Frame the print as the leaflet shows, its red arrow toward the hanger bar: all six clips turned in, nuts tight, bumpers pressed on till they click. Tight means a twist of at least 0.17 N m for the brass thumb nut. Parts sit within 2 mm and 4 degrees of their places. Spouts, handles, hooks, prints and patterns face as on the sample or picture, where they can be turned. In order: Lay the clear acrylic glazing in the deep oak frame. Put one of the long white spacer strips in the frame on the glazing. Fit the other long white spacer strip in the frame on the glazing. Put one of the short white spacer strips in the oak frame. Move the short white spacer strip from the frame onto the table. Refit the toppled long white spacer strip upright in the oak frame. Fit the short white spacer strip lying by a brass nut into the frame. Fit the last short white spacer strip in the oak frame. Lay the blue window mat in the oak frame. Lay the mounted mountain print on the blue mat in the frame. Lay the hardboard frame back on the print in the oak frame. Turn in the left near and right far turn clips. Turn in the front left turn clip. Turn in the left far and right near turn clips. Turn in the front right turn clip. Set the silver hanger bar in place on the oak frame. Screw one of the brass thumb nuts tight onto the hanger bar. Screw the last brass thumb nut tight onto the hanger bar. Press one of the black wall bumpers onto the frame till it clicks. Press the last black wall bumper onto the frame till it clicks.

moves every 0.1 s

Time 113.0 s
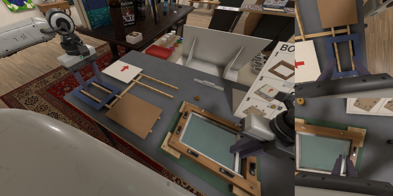C551 R576601275500600500585500447016e622510220 L434592349500600500447500415066e379533298

hold
hold
R500489500
R499480500
R495486503
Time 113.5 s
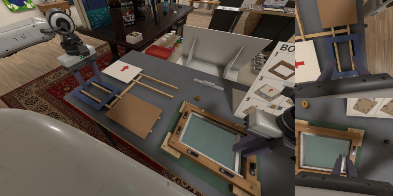C551 R575595275500600500585500448016e622509219 L434592349500600500447500415066e379533299

R491497506e494493511
R487504508
R486508509
R493511505
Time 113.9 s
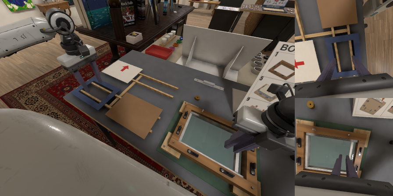C551 R570597278500600500585500448016e619507226 L434592349500600500447500415066e379533298

R501512499
R508508495
R511503494
R509501494
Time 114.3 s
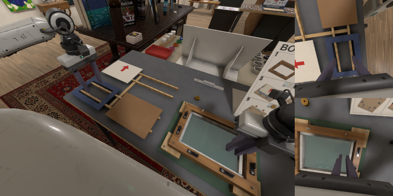C551 R573600276500600500585500448016e621509224 L434591349500600500447500415066e379533298

R506500496
R504500498
R502500499
hold
hold
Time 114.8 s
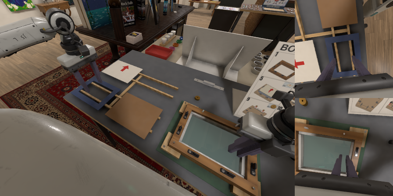C551 R574600276500600500585500448016e622510222 L434592349500600500447500415066e379533298

R501498500 L499500499
R501496500 L498500498
R500493500 L497500499
R499491500 L498500499
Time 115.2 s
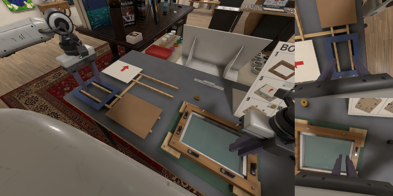C551 R574598276500600500585500448016e622509221 L433592349500600500447500415066e378533298

R499491500
R499491501
R499490501
R499490501
